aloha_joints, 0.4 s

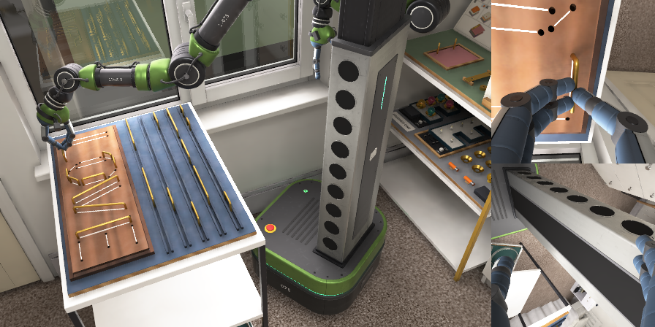R joints 0 -51 143 -160 92 3, 67 -144 911, -65 27 -71, -76 -20 62, 126, tips 0 -75 146, 12 74 147, -12 74 147. L joints 38 30 62 -20 -51 -152, 574 643 856, 4 8 -100, 51 85 9, 0, tips 0 8 145, 12 -7 146, -12 -6 147. Torso joints 661. Base. Camera -614 1145 1754, 49 -56 -67, -78 -62 -5
[0.655, 0.521, 1.090, -0.346, -0.887, -2.648, 0.00, 0.000, 0.008, 0.145, 0.012, -0.007, 0.146, -0.012, -0.006, 0.147, -0.008, -0.889, 2.499, -2.799, 1.609, 0.048, 1.00, 0.000, -0.075, 0.146, 0.012, 0.074, 0.147, -0.012, 0.074, 0.147, 0.661, 0.000, 0.000, 0.000]

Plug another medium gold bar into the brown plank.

[0.654, 0.526, 1.006, -0.370, -0.816, -2.612, 0.00, 0.000, 0.002, 0.143, 0.012, -0.002, 0.145, -0.012, -0.002, 0.145, -0.026, -0.884, 2.499, -2.800, 1.609, 0.067, 1.00, 0.000, -0.075, 0.146, 0.012, 0.074, 0.147, -0.012, 0.074, 0.147, 0.661, 0.000, 0.000, 0.000]
